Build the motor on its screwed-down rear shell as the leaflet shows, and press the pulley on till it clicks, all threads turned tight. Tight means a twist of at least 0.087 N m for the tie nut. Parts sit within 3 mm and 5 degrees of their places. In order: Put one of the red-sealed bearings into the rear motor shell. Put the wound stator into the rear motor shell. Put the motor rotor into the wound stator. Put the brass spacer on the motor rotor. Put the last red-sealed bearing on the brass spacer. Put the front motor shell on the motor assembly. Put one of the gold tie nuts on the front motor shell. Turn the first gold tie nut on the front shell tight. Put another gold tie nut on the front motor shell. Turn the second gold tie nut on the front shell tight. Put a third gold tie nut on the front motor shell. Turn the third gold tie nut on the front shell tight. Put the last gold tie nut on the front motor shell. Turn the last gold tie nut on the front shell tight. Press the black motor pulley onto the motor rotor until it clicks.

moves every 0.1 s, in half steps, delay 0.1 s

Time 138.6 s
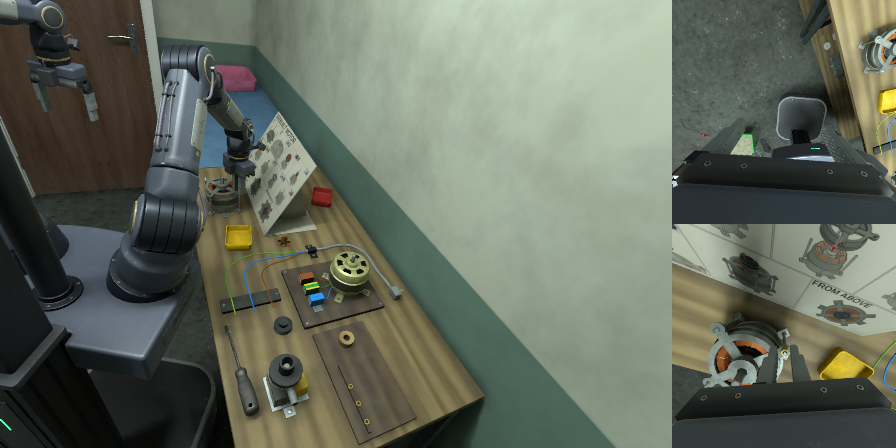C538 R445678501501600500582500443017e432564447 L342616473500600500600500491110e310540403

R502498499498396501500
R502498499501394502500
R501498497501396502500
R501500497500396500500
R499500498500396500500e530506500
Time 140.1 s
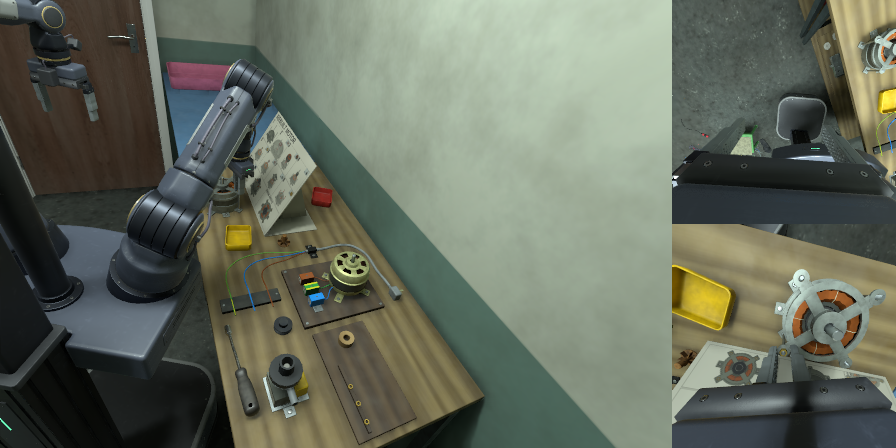C538 R445678501500600500426500568017e462568444 L342616473500600500600500491110e310540403

R500498500500480500500
hold
hold
R501500497500500500483
hold
hold
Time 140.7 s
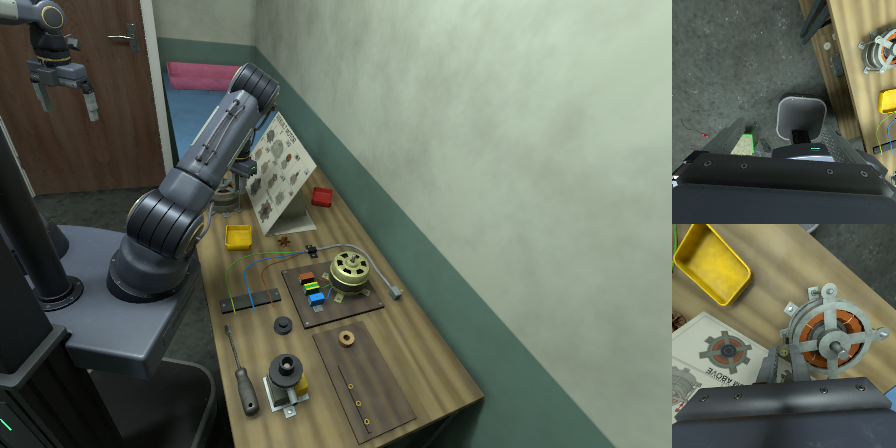C538 R445678501500600500410501544017e465570444 L342616473500600500600500491110e310540403

hold
hold
hold
R501498497500508500500
R499498498500546500500
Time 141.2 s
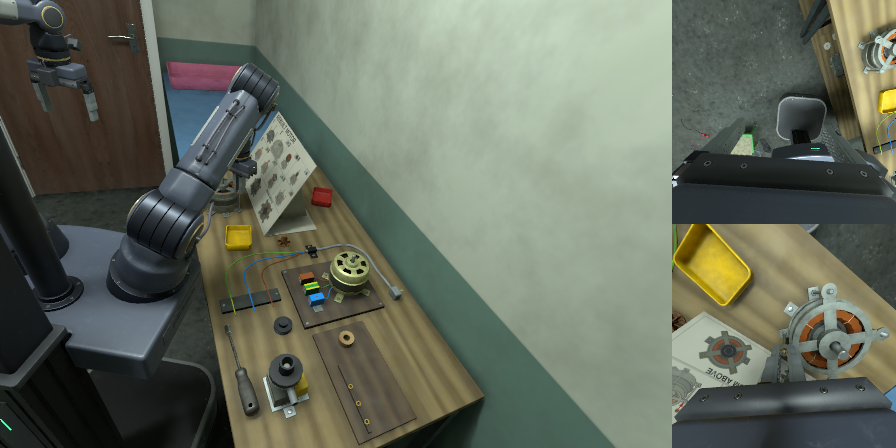C538 R445678501500600500411500545009e465570444 L342616473500600500600500491110e310540403

R499498498502588499500e470486503
R499498498502608499500
R499498498502612499500
R499498498502612499500
R499498498500608500500
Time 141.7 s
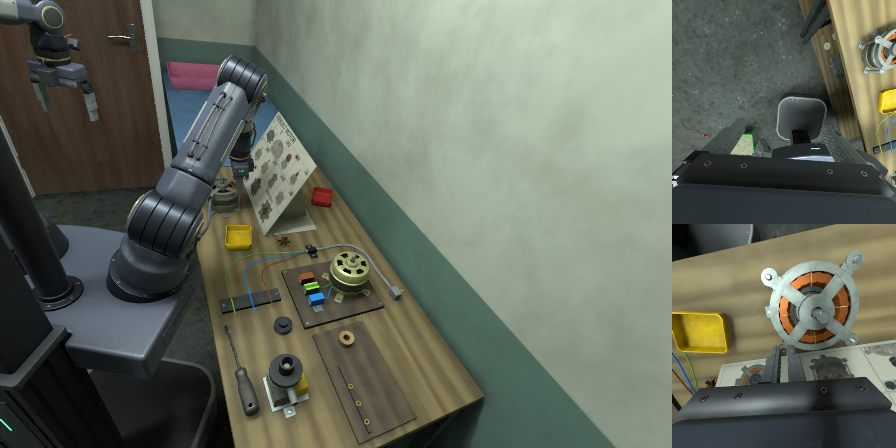C538 R445678501500600500476500597009e458567445 L342616473500600500600500491110e310540403

R499498498500612500500
R497498499502610499500e455492505
R497498499502608499500
R497498499500610500500
R497498499500612500500
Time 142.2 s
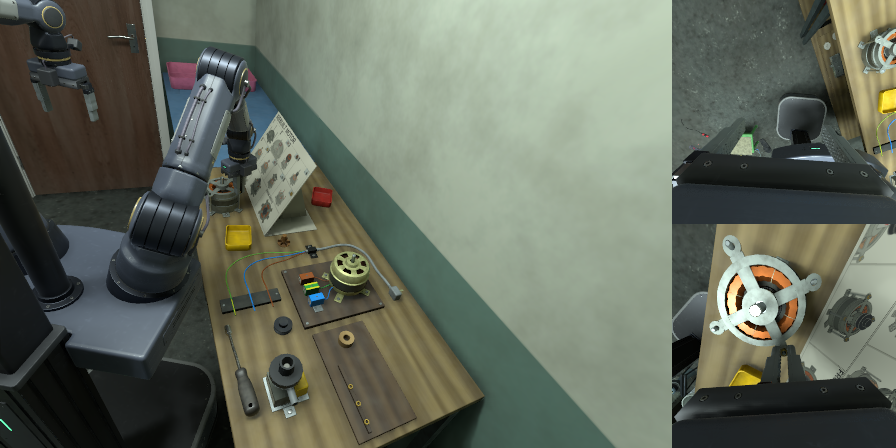C538 R445678501500600500572500570009e448564445 L342616473500600500600500491110e310540403

R497498499500612500500
R497498499502612499500
R497498499501610497500
R497498499499610498500e449506508
R498498501500610500500
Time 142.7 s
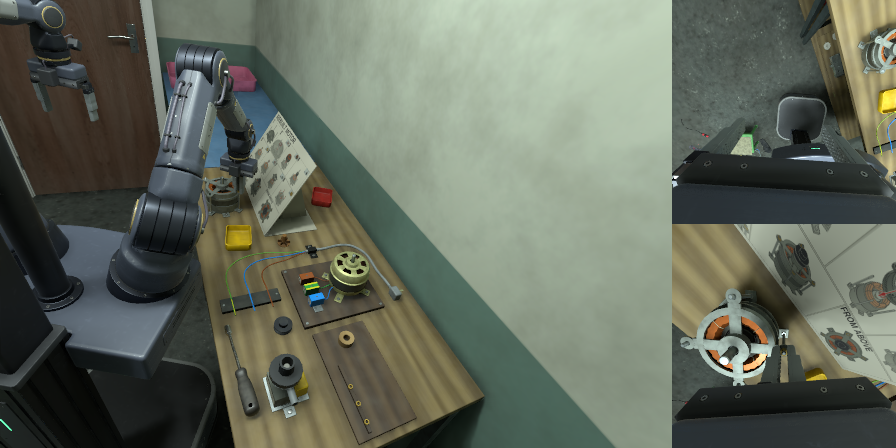C538 R445678501500600500596500473009e437564446 L342616473500600500600500491110e310540403

R498498501500610500500
R497498499500608500500
R499498498499612498500
R499498498499608498500
R499498498501612497500e447518504
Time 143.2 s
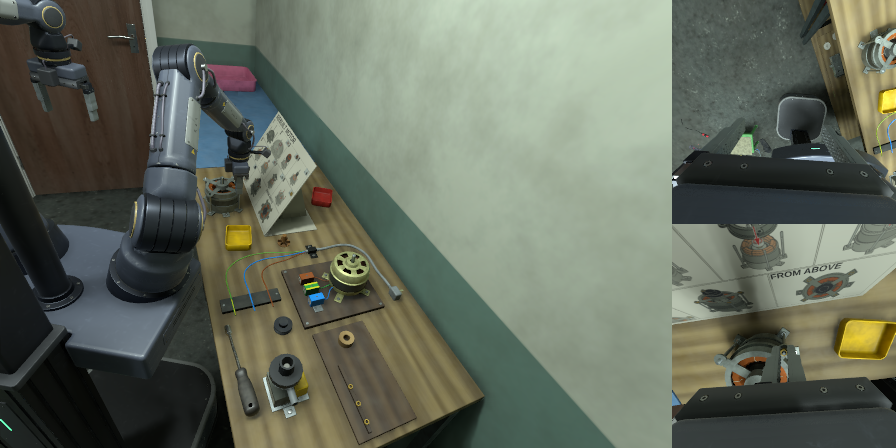C538 R445678501500600500525500403009e425566447 L342616473500600500600500491110e310540403

R499498498502612499500
R499498498500608500500
R499498498500602500500
R498498497500564500500
hold
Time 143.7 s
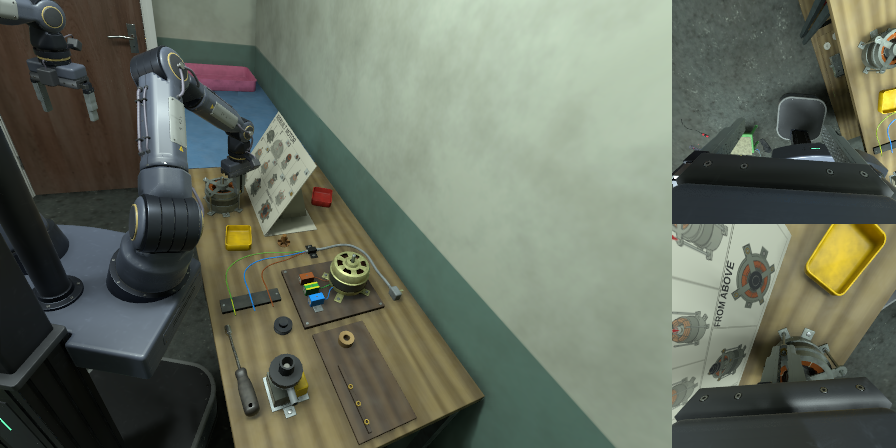C538 R445678501500600501433500426009e414570448 L342616473500600500600500491110e310540403

hold
hold
R498498497500500500510
R498498497498500501508
hold
R498498497500498500500
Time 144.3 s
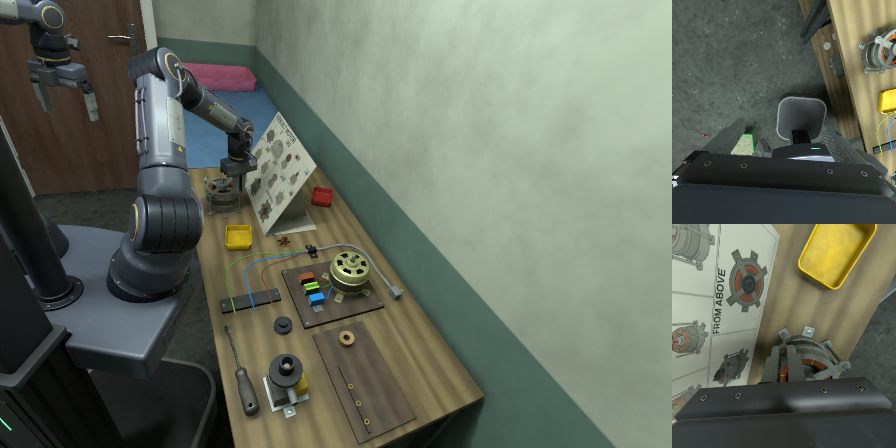C538 R445678501500600500429500429009e413571448 L342616473500600500600500491110e310540403

hold
R501498497
R502500499500474500500
R502500499500430500500
R501498497498398501500e534486499
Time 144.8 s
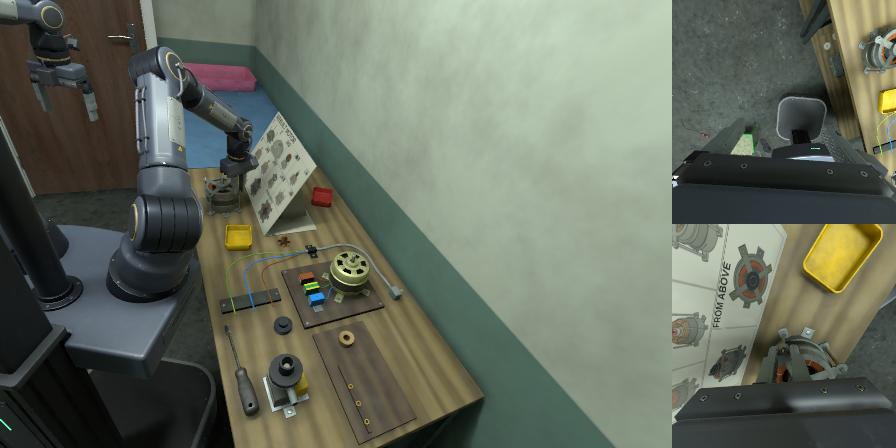C538 R445678502500600500441501419017e413570448 L342616473500600500600500491110e310540403

R503498496498392501500
R501500497500390500500
R501498497501390502500
R501498497500392500500
R502498499500392500500
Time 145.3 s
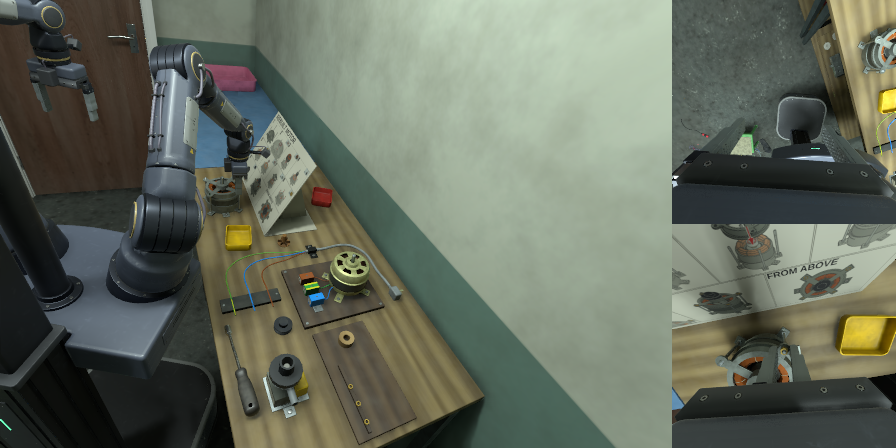C538 R445678501500600500539500408017e424566447 L342616473500600500600500491110e310540403

R501498497498388501500
R502498499500390500500
R502500499500390500500
R501498497500390500500e536500498
R499498498498390501500
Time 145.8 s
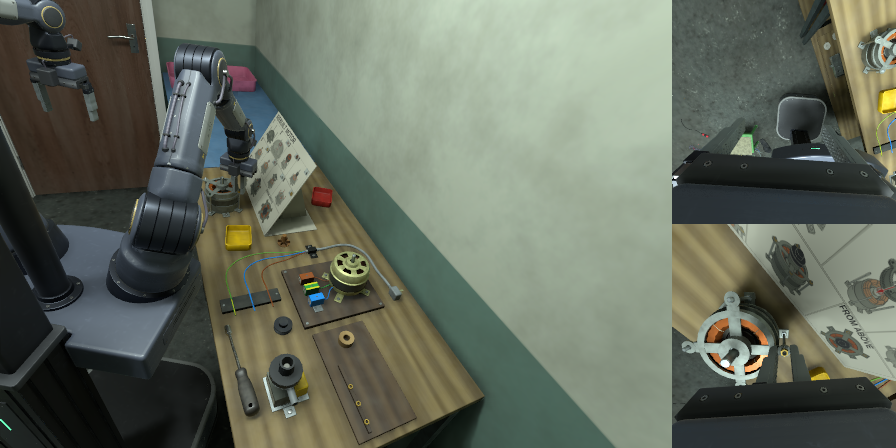C538 R445678501501600500599500488017e437564446 L342616473500600500600500491110e310540403

R499498498498390501500
R502500499500392500500
R501500497500392500500
R501498497500390500500
R501498497498388501500
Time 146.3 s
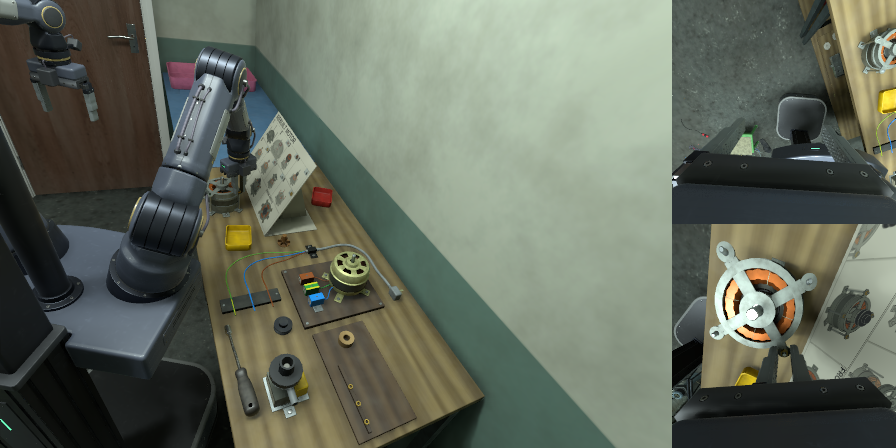C538 R445678501501600500560500580017e447564445 L342616473500600500600500491110e310540403

R501498497498390501500
R502498499501392502500
R502498499501416502500
R501500497500460500500
hold
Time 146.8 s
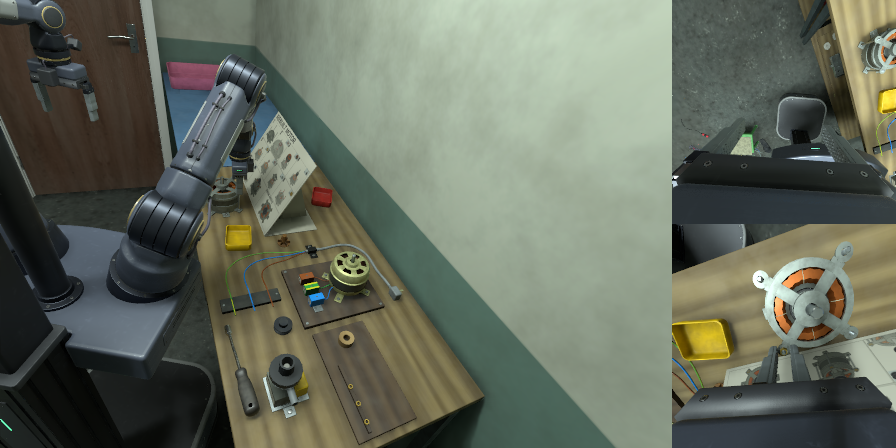C538 R445677501500600500474500596017e458566444 L342616473500600500600500491110e310540403

hold
R499498498
R499498498500502500483
hold
R501498497500500500500
hold
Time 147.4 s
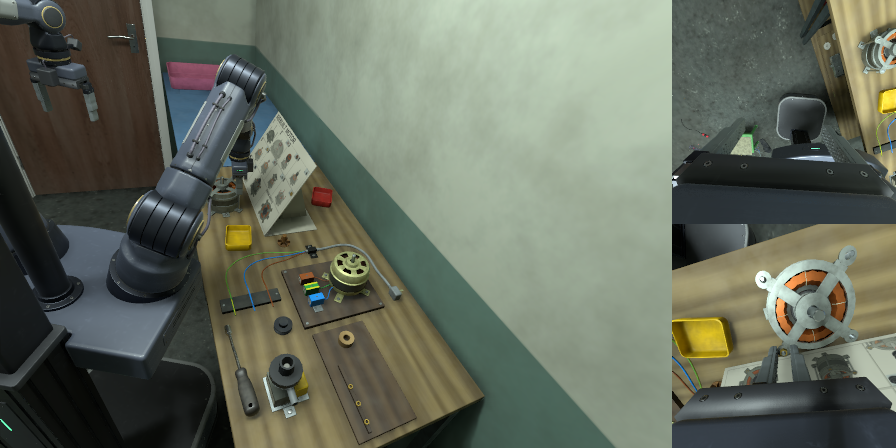C538 R445678501500600500473500596015e458567445 L342616473500600500600500491110e310540403

hold
hold
R500498500500524500500
R499498498500568500500e471494505
R499498498502598499500
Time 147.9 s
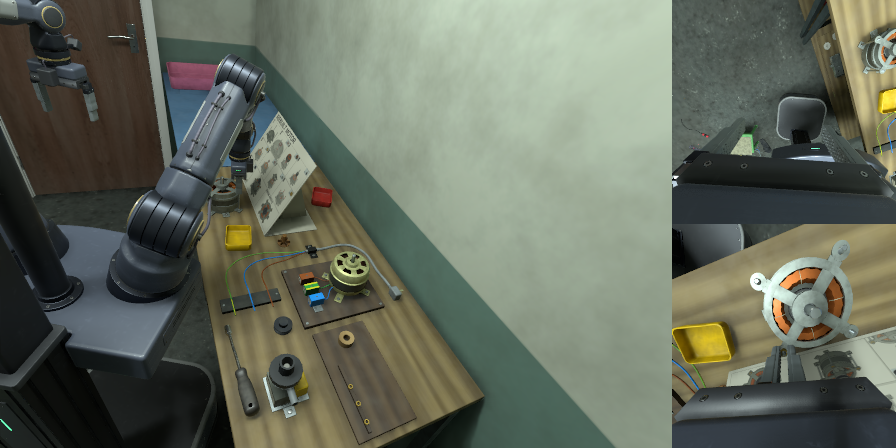C538 R445678501500600500488500599009e457566445 L342616473500600500600500491110e310540403

R499498498502608499500
R499498498500610500500
R499498498500610500500
R499498498500610500500
R499498498500612500500
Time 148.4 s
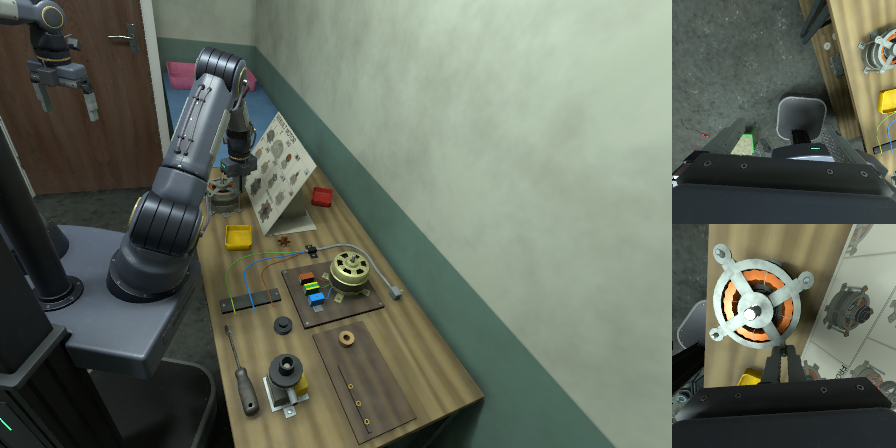C538 R445678501500600500578500562009e447564445 L342616473500600500600500491110e310540403

R499498498499610498500
R499498498499610498500e451502507
R499498498502610499500
R499498498502608499500
R499498498500608500500
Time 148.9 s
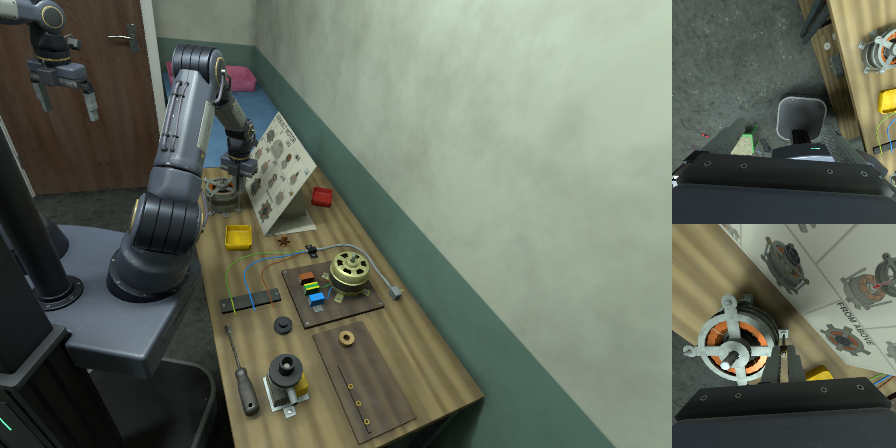C538 R445678501500600500593500464009e436564446 L342616473500600500600500491110e310540403

R497498499500610500500
R497498499500608500500
R496498497500608500500
R496498497500608500500e450516505
R496498497500606500500
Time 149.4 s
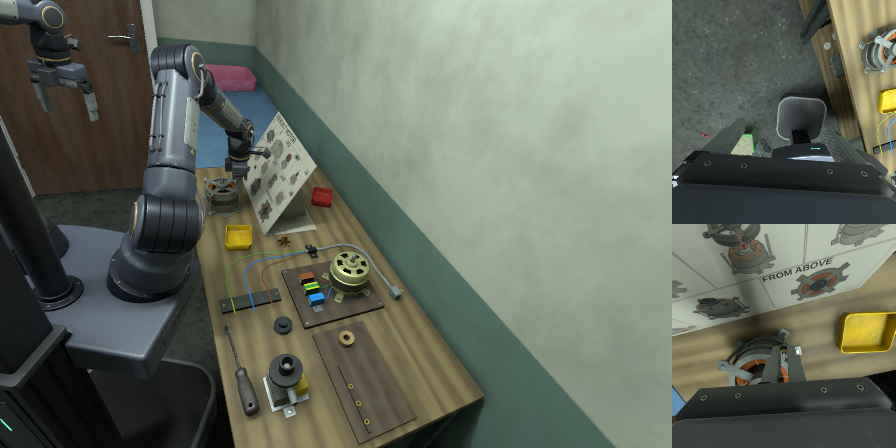C538 R445678501500600500516500401009e425566447 L342616473500600500600500491110e310540403

R496498497499610498500
R496498497499608498500
R496498497500582500500
R496498497500538500500
R496498497500510500500
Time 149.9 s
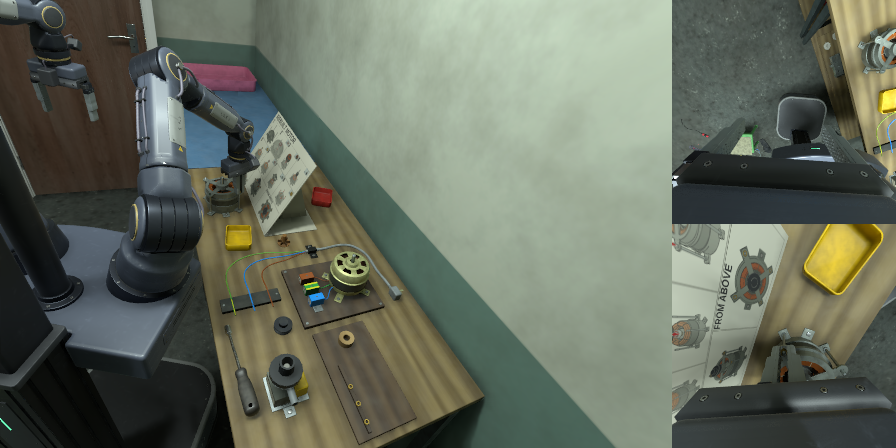C538 R445678501500600500433500426009e413571448 L342616473500600500600500491110e310540403

hold
hold
R496498497501498502511
hold
hold
hold
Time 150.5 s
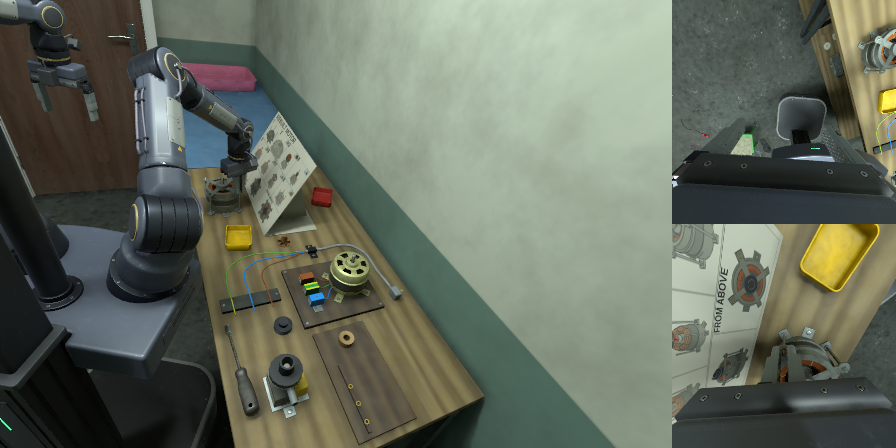C538 R445678501501600500431501427009e412571448 L342616473500600500600500491110e310540403

hold
hold
hold
hold
hold
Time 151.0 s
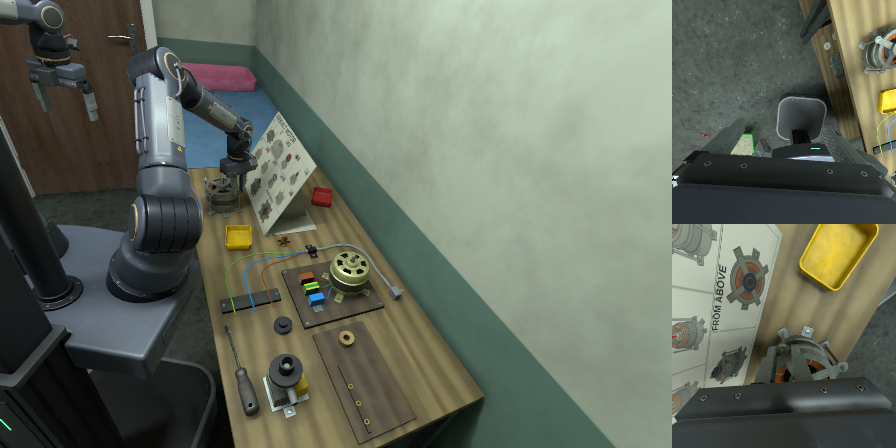C538 R445678501500600500432500427020e413571448 L342616473500600500600500491110e310540403

hold
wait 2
R503478496
R507454492
R518442471500498500500
R531446448500496500500
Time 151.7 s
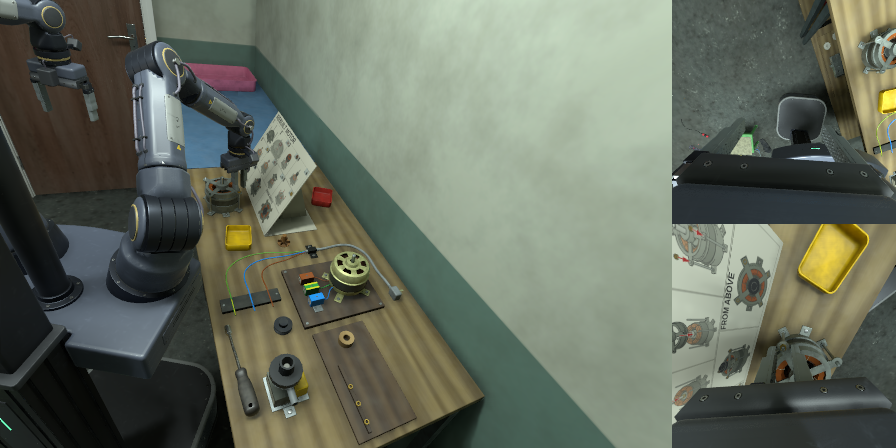C538 R446671500500600500432500426020e413568446 L342616473500600500600500491110e310540403

R544456427500492500500
R552468413500488500500
R558480408500484500500
R559486405497480499500e540460457
R560490402497478499500e544464455
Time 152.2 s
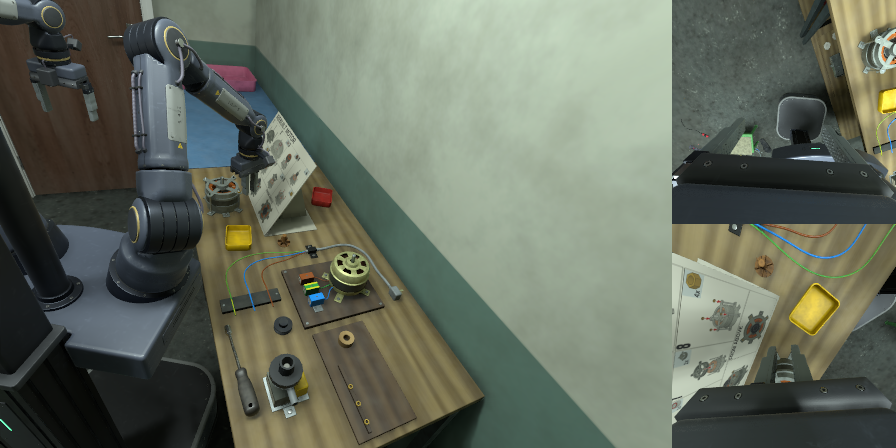C538 R459662478500600501441501419020e421553433 L342616473500600500600500491110e310540403

R561494404500478500500e550466454
R562498401500478500500
R562498401500478500500
R560498402499478498500
R559498405499478498500
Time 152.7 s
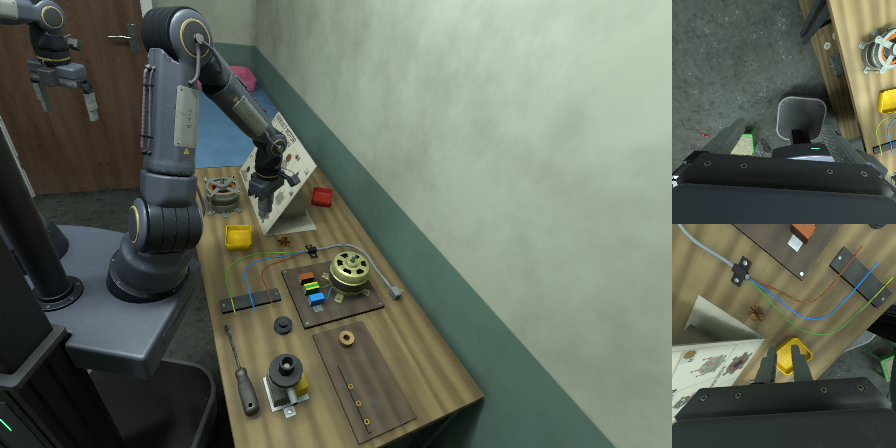C538 R476661452500600501459501409020e436544419 L342616473500600500600500491110e310540403

R561498404499478498500
R560500402498478501500
R558500403498478501500
R560498402499478498500
R559498405499478498500
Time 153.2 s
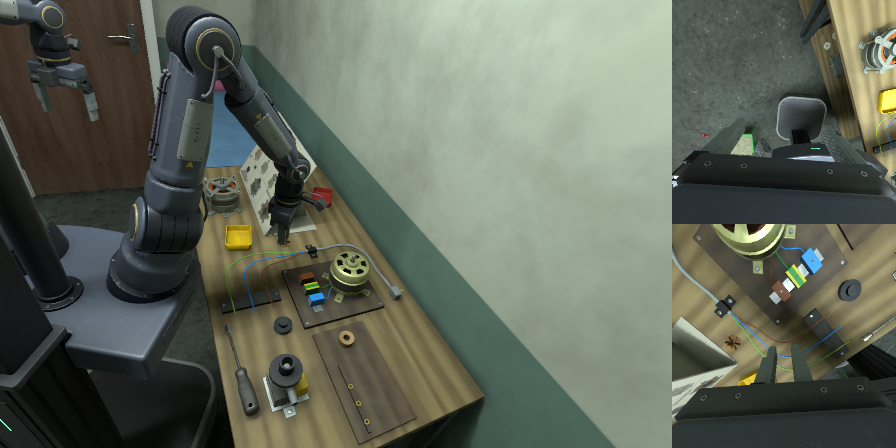C538 R492661426499600501480500402020e452540402 L342616473500600500600500491110e310540403

R560498402499478498500
R561498404499478498500
R561498404499478498500
R562500401497478499500e537516411
R560502402497478499500e536524397
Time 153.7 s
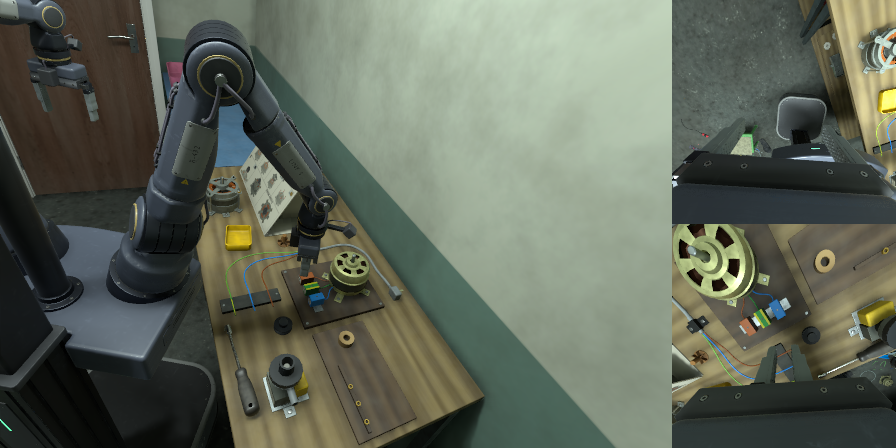C538 R508662400500600501501501400020e463541382 L342616473500600500600500491110e310540403

R563504399499478498500
R558506403499478498500
R557510406499480498500
R557514406498480501500
R559522405498478501500
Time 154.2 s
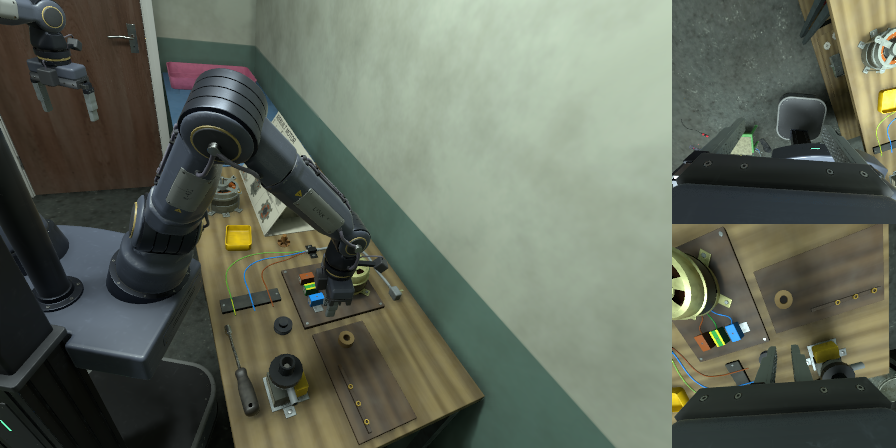C538 R525664374500600501522501402020e472549356 L342616473500600500600500491110e310540403

R557528406499480498500
R555538410499484498500
R549550420499488498500
R539564439499492498500
R526570460499496498500
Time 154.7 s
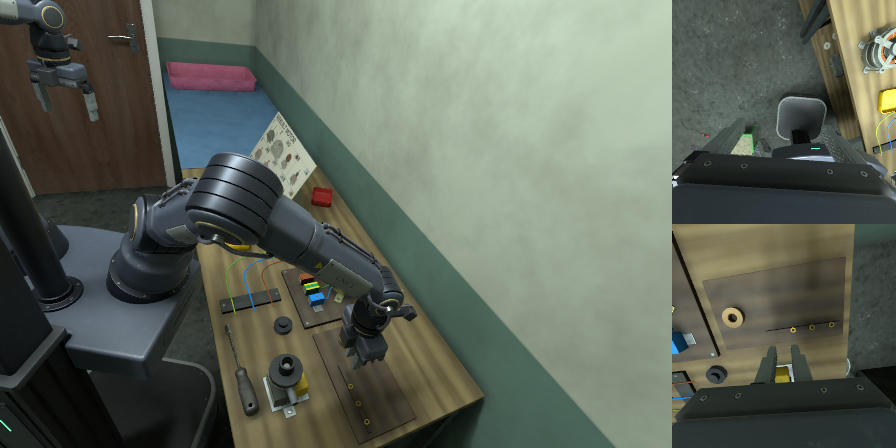C538 R539676350500600500537500407020e480566337 L342616473500600500600500491110e310540403

R513562482
R504546495
R500524500
hold
R498498501500500500500
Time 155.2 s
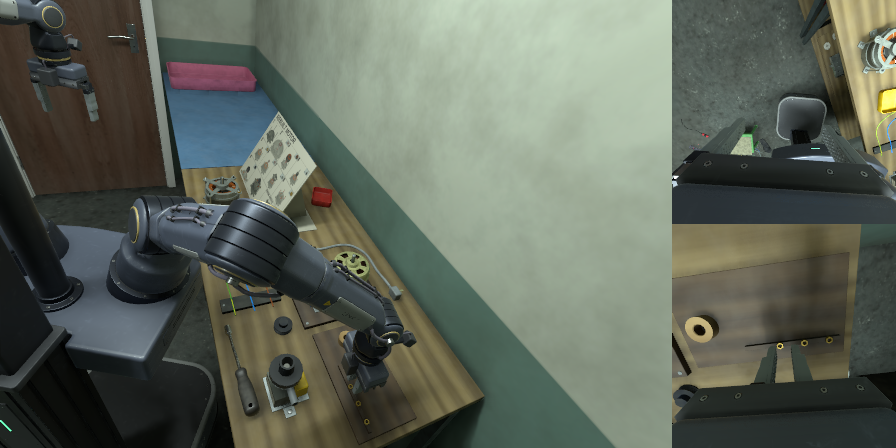C538 R542689347500600500538500408020e486577331 L343616473500600500600500491110e310540403

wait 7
R496498500
hold
R497498502
hold
hold
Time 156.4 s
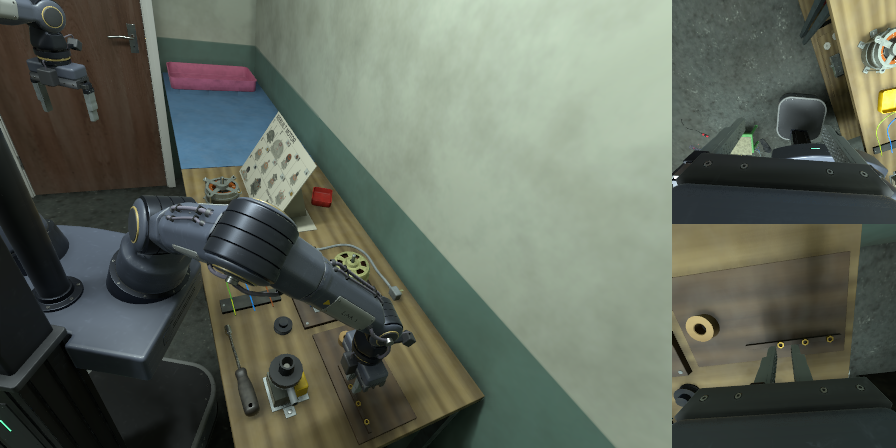C538 R542688347500600500538500408020e486577332 L343616473500600500600500491110e310540403

hold
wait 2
R497510502500494500500
R494520506500488500500
R494524506500490500500
R497524504
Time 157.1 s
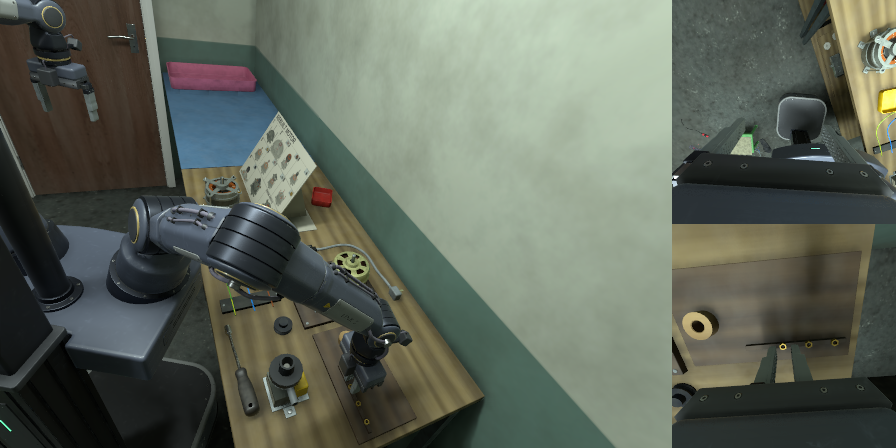C538 R541691348500600500543500410020e486578331 L343616473500600500600500491110e310540403

R500514500500498500500
hold
R497498499
hold
R498498501500500500480
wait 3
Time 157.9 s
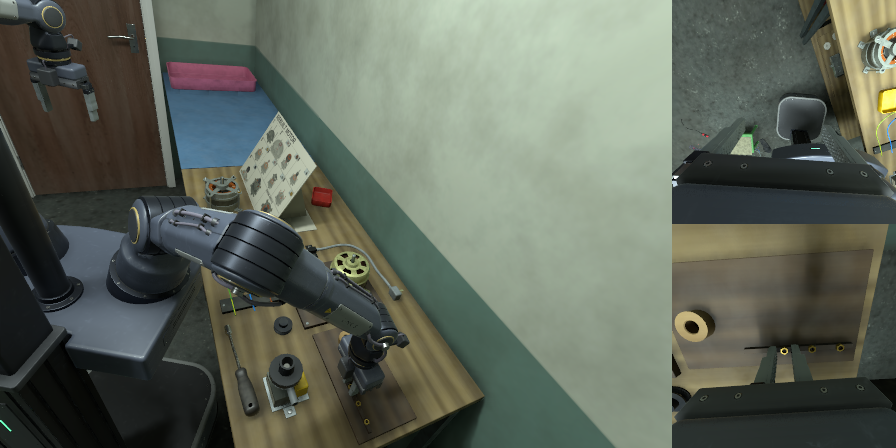C538 R541694348500600500544500410020e488581331 L343616473500600500600500491110e310540403

hold
hold
hold
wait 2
Re508486518
Re514478533
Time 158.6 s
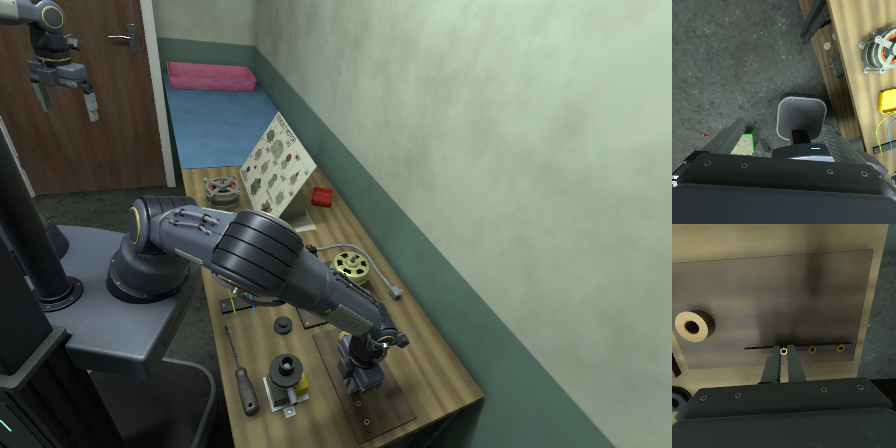C538 R541694348500600500544501410009e488581331 L343616473500600500600500491110e310540403

Re515478535
R500492500e510478531
R500472500e496472521
R498448501
R492424507500498500500
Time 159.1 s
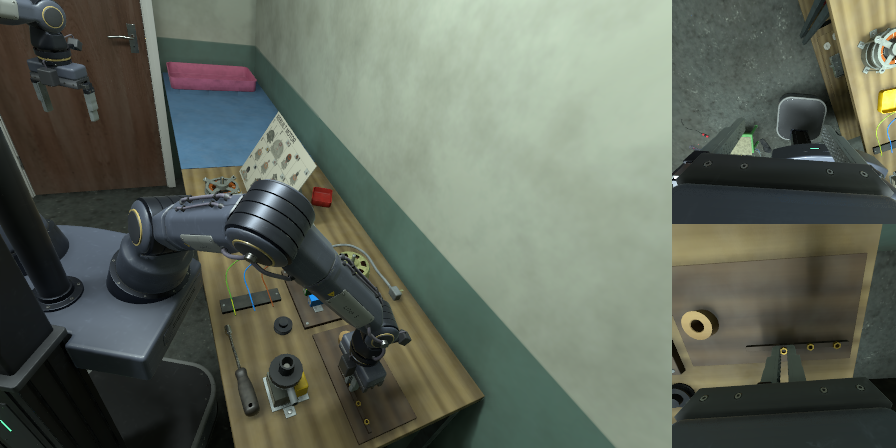C538 R541690348500600500544500410009e490574339 L343616473500600500600500491110e310540403

R484414516500494500500
R469418535500486500500
R455428555500478500500
R445446570501466502500
R440460577501454502500
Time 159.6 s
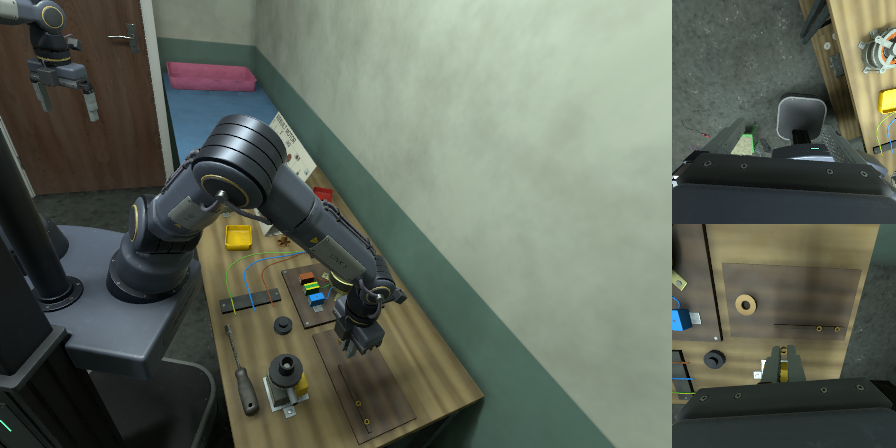C538 R534670357501600500556499417009e479558346 L342616473500600500600500491110e310540403

R436470582500442500500e461454554
R435476584500436500500e464458554
R433480585501432502500e466466549
R434486583501430502500
R434490583501428502500
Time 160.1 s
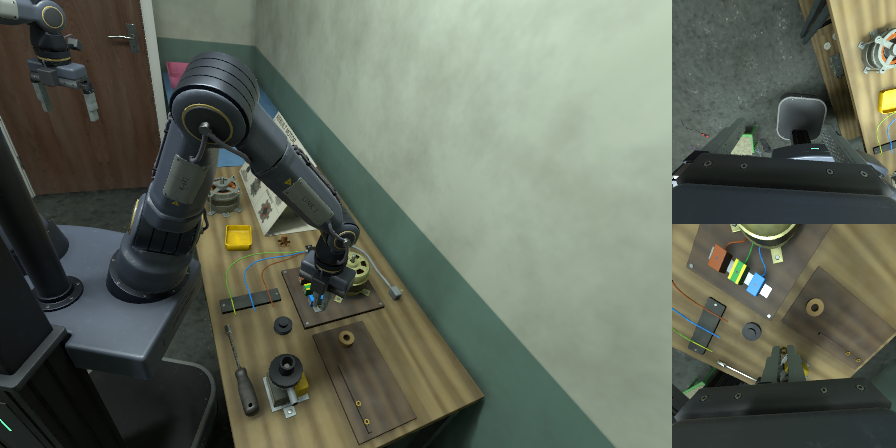C538 R516663380500600500592500462009e468546361 L342616473500600500600500491110e310540403

R436492582501430502500
R437494583503430501500
R434496587503428501500
R434496587500428500500
R435496584500430500500
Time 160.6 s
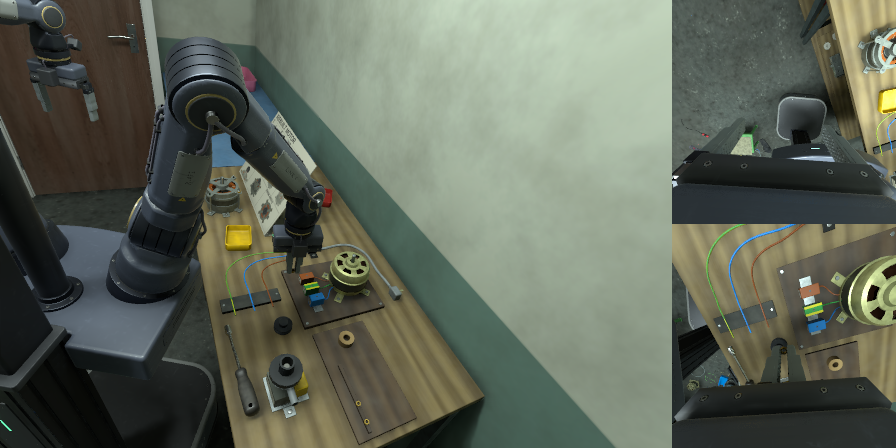C538 R498661403500600500596500529009e464543364 L342616473500600500600500491110e310540403

R434498587503430501500
R434498587503430501500
R432498588501428502500
R431500586501430502500
R432498588501428502500
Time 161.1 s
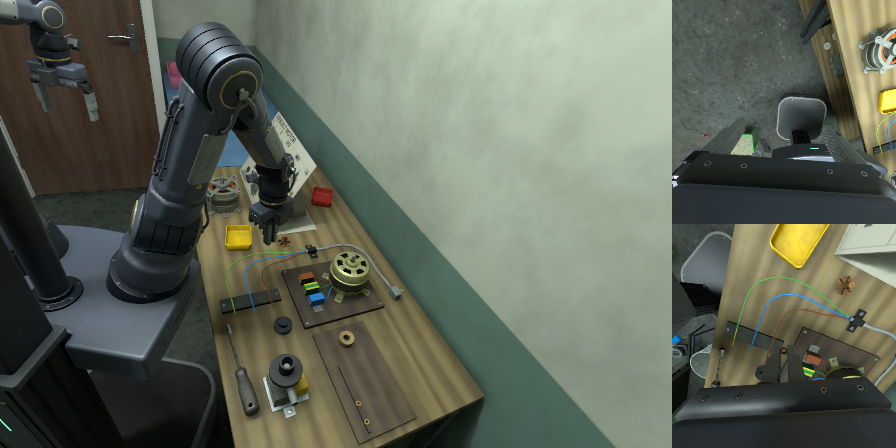C538 R480661427500600499557500582009e465541378 L342616473500600500600500491110e310540403

R432498588501428502500
R434498587503430501500
R435498584503430501500
R435498584501430502500e466508570
R436498586501430502500
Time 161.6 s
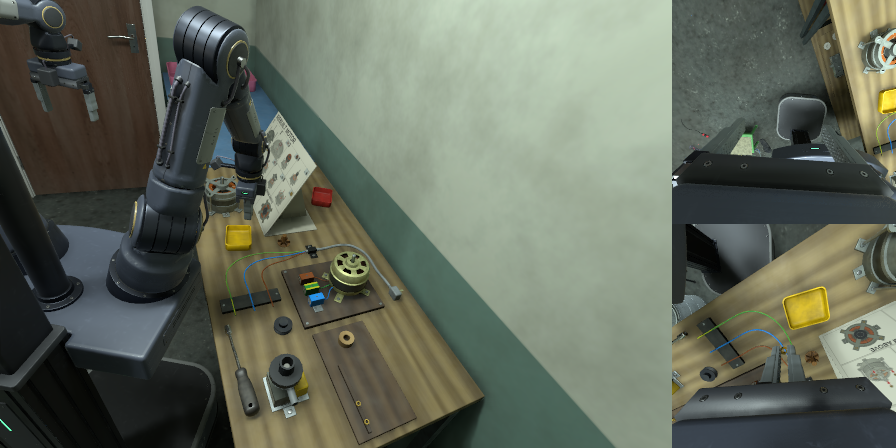C538 R461661450500600499492501600009e456540401 L342616473500600500600500491110e310540403

R432498588503428501500
R434498587501430502500
R434498587501430502500
R435498584501428502500
R436500582503430501500
